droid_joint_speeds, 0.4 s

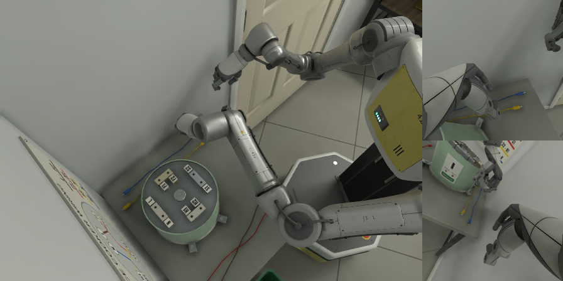R joints 4 29 8 138 32 -92 -2, 511 -382 883, 18 -10 -98, 94 31 14, 22, tips 15 24 122, 17 77 124, 7 47 80, -11 44 71. L joints 70 8 -63 78 53 -62 38, 653 -220 875, -13 -9 -99, -71 71 3, 12, tips 16 -31 122, 18 -71 124, 7 -47 80, -11 -43 71. Torso joints 679. Base. Camera 682 291 1820, -7 -44 -90, -98 21 -2

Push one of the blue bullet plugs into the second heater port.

[-0.02, 0.01, 0.00, -0.01, 0.03, 0.07, -0.08, 0.79, 0.000, 0.000, 0.000, 0.000, 0.000, 0.000, 0.000, 0.000, 0.000, 0.000, 0.000, 0.000, 0.06, -0.41, -0.20, -0.81, 0.54, 0.53, -0.81, 0.88, 0.000, 0.000, 0.000, 0.000, 0.000, 0.000, 0.000, 0.000, 0.000, 0.000, 0.000, 0.000, 0.004, 0.000, 0.000, 0.000]
